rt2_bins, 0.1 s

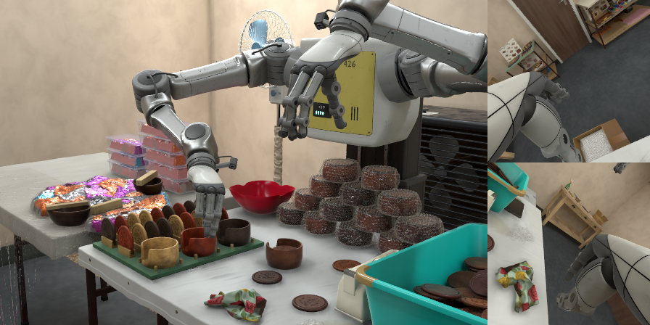R 613 26 151, 26 18 -95, 47 84 29, 12, tips 15 29 134, 17 68 135, 7 47 81, -11 43 71. L 698 364 425, 0 0 -100, -100 0 0, 104, tips 9 10 133, 25 -112 135, 6 -113 135, -11 -113 131. Base. Camera 1421 922 560, -70 -69 -21, -70 71 0

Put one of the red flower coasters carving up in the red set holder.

0 127 119 131 127 122 141 234 128 133 128 129 124 128 128 128 126 128 128 127 128 128 128 128 128 128 0 128 128 128 128 128 128 128 128 128 128 128 128 128 128 128
